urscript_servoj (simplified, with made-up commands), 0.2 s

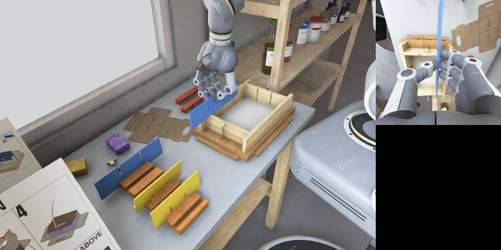R joints -29 15 -17 125 -3 42 -20, 488 108 189, 8 3 -100, 96 27 8, 0, tips 0 -12 175, 30 10 178, 0 10 177, -30 10 178. Torso joints 805. Camera -114 569 675, 67 -39 -62, -55 -84 -6
servoj([-0.5126, 0.2545, -0.2959, 2.1859, -0.0528, 0.7383, -0.3420])
rq_move(255)
set_thumb([0.000, -0.012, 0.175])
set_index([0.030, 0.010, 0.178])
set_middle([0.000, 0.010, 0.177])
set_ring([-0.030, 0.010, 0.178])
set_torso([0.805])

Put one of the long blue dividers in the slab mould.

servoj([-0.4424, 0.2610, -0.3535, 2.1787, -0.0220, 0.7496, -0.4948])
set_thumb([0.000, 0.005, 0.167])
set_index([0.030, 0.001, 0.174])
set_middle([0.000, 0.001, 0.174])
set_ring([-0.030, 0.001, 0.174])
